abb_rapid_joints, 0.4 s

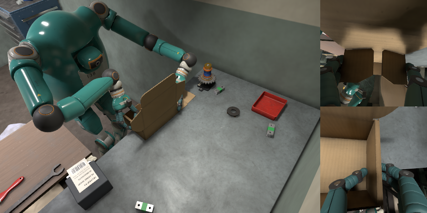R joints 79 49 -78 123 -132 101 14, 440 -165 879, 44 -29 -85, -28 -94 18, 21, tips 0 -22 145, 12 15 145, -12 16 145. L joints 59 27 -27 62 -82 84 13, 523 26 884, -20 -81 -55, 97 -23 -1, 126, tips 0 81 143, 12 -71 146, -12 -75 145. Torso joints 473. Base. Camera 896 -593 1614, -38 57 -72, 88 46 -10
T_ROB_R: MoveAbsJ [78.8,49.1,-78.2,123.3,-131.7,101.1,13.9], vmax, fine, tool0;
T_ROB_R: g_MoveTo 20.7;
T_ROB_R: Set_thumb [0.0,-22.0,144.6];
T_ROB_R: Set_index [11.5,15.3,145.3];
T_ROB_R: Set_middle [-11.5,16.5,145.3];
T_ROB_L: MoveAbsJ [58.8,27.3,-27.4,62.5,-81.8,84.4,12.7], vmax, fine, tool0;
T_ROB_L: g_MoveTo 126.1;
T_ROB_L: Set_thumb [0.0,80.8,142.7];
T_ROB_L: Set_index [11.5,-71.2,145.5];
T_ROB_L: Set_middle [-11.5,-75.4,145.3];
Set_torso [472.9];
Set_base [0.0,0.0,0.0];

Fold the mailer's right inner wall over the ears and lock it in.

T_ROB_R: MoveAbsJ [73.5,58.2,-74.5,130.0,-136.6,88.4,17.0], vmax, fine, tool0;
T_ROB_R: g_MoveTo 0.0;
T_ROB_R: Set_thumb [0.0,-13.4,142.5];
T_ROB_R: Set_index [11.5,10.3,144.5];
T_ROB_R: Set_middle [-11.5,12.0,144.5];
T_ROB_L: MoveAbsJ [58.7,27.2,-27.5,62.2,-82.0,84.2,12.3], vmax, fine, tool0;
T_ROB_L: g_MoveTo 121.9;
T_ROB_L: Set_thumb [0.0,68.8,147.7];
T_ROB_L: Set_index [11.5,-55.1,149.4];
T_ROB_L: Set_middle [-11.5,-70.3,147.5];
Set_base [0.0,0.1,0.0];
